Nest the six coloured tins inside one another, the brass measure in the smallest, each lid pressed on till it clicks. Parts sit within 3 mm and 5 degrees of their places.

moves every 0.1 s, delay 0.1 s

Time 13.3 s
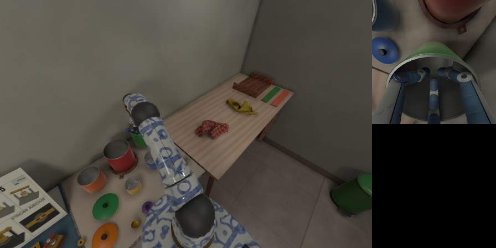C545 R428675407500600500434500575018t500482646i515509646m486508646e467583342 E456545

R501451489
R501452484t500493501m488507502
R499455478i511505502
R497459472500499500500m487507502
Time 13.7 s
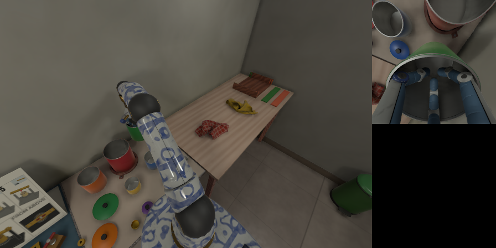C545 R428654402500600500434500575018t500482646i515509647m486508646e470570335 E456545

R493465467t500492501i511506501m487508502
R486473462499498500500i512506501m486508502
R477482462
R468489465500498500500t500491502m485509503
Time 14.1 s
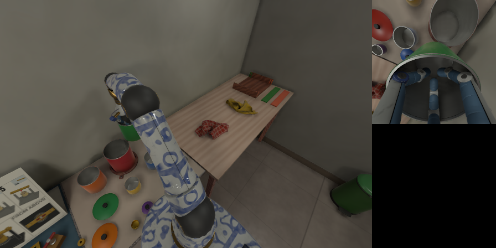C545 R425639388500600500432500573016t500483646i514508646m486508646e472557324 E456545

R463497472t500490502i515507503m484509503
R464506480500499500500m484510503
R472511488t500490502i516508503m484510502
R485512495t500489502m483510502
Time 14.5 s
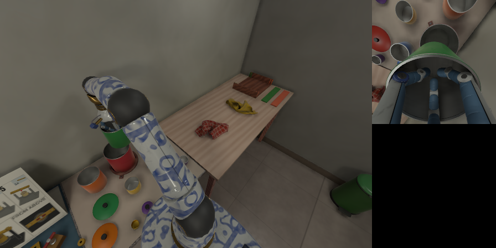C545 R409638375500600501431500572017t500483646i514508646m486508646e465557319 E456545

R495508498i516508503
R500503500i517508503
R501500500t500489502m481511503
Ri517508502
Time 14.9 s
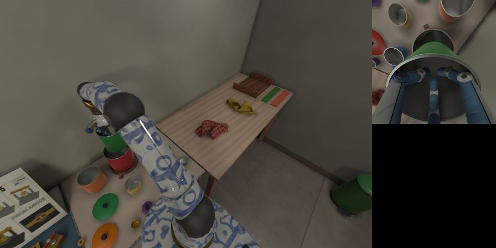C545 R405642374500600501431500572018t500482646i515509647m486508646e463560319 E456545

Rm480511503
Rt500489501m480511502
Ri518508502m480512502
Rt500488501m479512502
Rt500487502i519509502
R500499497m478513503
R499500492t500486502i520509502m477513503
R498501489t500486502
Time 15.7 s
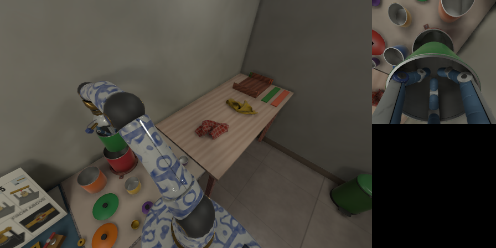C545 R405642373500600501431500572017t500483646i514509646m486508646e463559319 E456545

R498501488i521510502m477513502
R498501490t500485502m477514502
R499501492i522511503m476514502
R500505495t500484503i523511503
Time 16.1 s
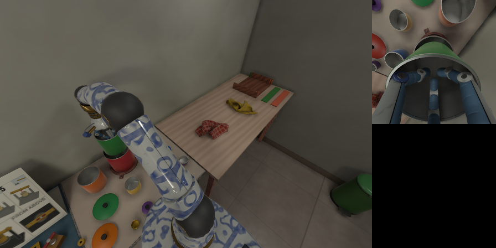C545 R404643369500600501431499572017t500483646i514508646m486508646e463557317 E456545

R500510498m475515502
R500517500i523511502
R501525500t500485502m474515502
R501534500i524511502
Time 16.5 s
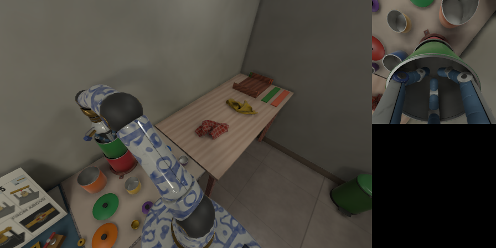C545 R404648367500600501430500572019t500481647i515509646m486508646e462558317 E456545

R501542500m473516502
R500545500i525512502
R500543500t500485501m472516502
R501538500i526512502
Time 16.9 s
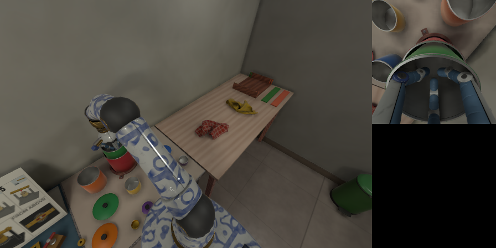C545 R404666367500600500430500572018t500481647i514508646m486508646e458564321 E456545

R501530500i527513502
R501520500t500483502m471516502
R501511499
R500504499t500482502i528514502
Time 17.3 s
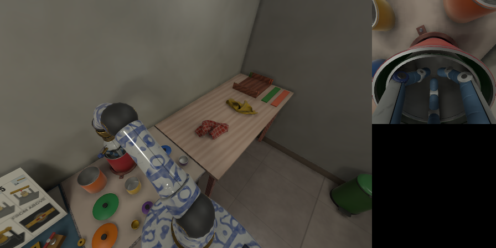C545 R404680367500600500430500572017t500483646i514508646m486508646e455571324 E456545

Rm472516501
R500499500t500481502i529514502
Rt500481503
Rt500480503i530515503
Rt500480503i530515502
Rt500480502i530515502
hold
